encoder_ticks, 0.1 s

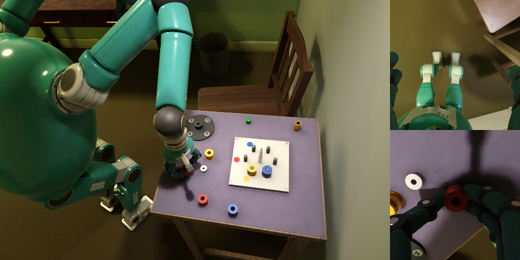R joints 150 53 103 137 79 56 -130, 126 -511 29, 0 0 -100, -91 40 0, 21, tips 0 -20 146, 12 18 147, -12 18 148. L joints 143 33 -75 87 -66 96 -3, 432 -77 208, 0 0 -100, 0 -100 0, 126, tips 0 75 145, 12 -74 147, -12 -74 147. Torso joints 337. Base. Camera -117 -849 768, 41 43 -80, 59 -79 -13
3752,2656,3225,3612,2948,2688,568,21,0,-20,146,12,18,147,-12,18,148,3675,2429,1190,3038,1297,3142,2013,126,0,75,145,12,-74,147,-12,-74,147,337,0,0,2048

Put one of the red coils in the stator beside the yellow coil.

3752,2656,3226,3612,2948,2688,568,6,0,-13,143,12,14,145,-12,12,145,3675,2429,1190,3038,1297,3142,2013,126,0,75,145,12,-74,147,-12,-74,147,337,0,0,2048
